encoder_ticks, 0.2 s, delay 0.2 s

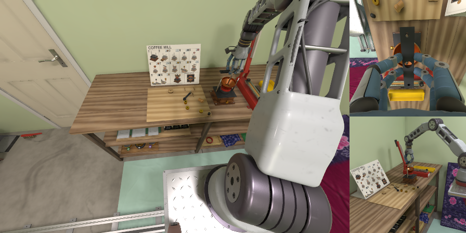R joints 21 47 74 0 59 -22, 825 -248 241, 0 1 -100, 100 0 0, 20, tips 18 -17 146, 18 19 147, -18 20 146, -18 -17 146. Torso joints 550. Base. Head -6 54. Camera 195 183 672, 58 -6 -81, -10 -99 0
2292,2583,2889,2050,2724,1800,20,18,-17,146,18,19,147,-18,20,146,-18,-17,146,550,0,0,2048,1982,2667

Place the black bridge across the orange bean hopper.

2303,2584,2893,2047,2719,1790,5,18,-2,139,18,-4,137,-18,-2,137,-18,5,136,550,0,0,2048,1982,2666
